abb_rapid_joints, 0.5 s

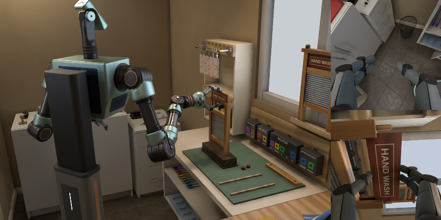R joints -11 22 133 -49 -61 58, 502 -438 360, 76 -65 1, -1 1 100, 57, tips 0 -37 145, 12 37 147, -12 37 146. L joints -24 16 132 0 -72 84, 419 307 113, 60 14 -79, -19 -93 -31, 49, tips 0 33 145, 12 -33 146, -12 -33 146. Torso joints 801. Base. Camera -1019 -1014 803, 82 49 -30, 50 -87 -3
T_ROB_R: MoveAbsJ [-11.5,22.1,132.8,-49.1,-61.3,57.8], vmax, fine, tool0;
T_ROB_R: g_MoveTo 56.7;
T_ROB_R: Set_thumb [0.0,-37.3,145.1];
T_ROB_R: Set_index [11.5,36.6,146.5];
T_ROB_R: Set_middle [-11.5,36.5,146.5];
T_ROB_L: MoveAbsJ [-24.0,16.1,131.9,-0.1,-71.9,84.4], vmax, fine, tool0;
T_ROB_L: g_MoveTo 48.9;
T_ROB_L: Set_thumb [0.0,33.3,145.0];
T_ROB_L: Set_index [11.5,-32.5,146.2];
T_ROB_L: Set_middle [-11.5,-32.9,146.4];
Set_torso [800.8];
Set_base [0.0,0.0,0.0];

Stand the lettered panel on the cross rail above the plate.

T_ROB_R: MoveAbsJ [-13.3,20.2,130.2,-52.7,-57.9,61.2], vmax, fine, tool0;
T_ROB_R: g_MoveTo 41.9;
T_ROB_R: Set_thumb [0.0,-9.0,137.3];
T_ROB_R: Set_index [11.5,13.7,141.6];
T_ROB_R: Set_middle [-11.5,13.6,141.5];
T_ROB_L: Set_thumb [0.0,33.5,145.0];
T_ROB_L: Set_index [11.5,-32.6,146.2];
T_ROB_L: Set_middle [-11.5,-32.7,146.3];
Set_base [0.1,0.0,0.0];
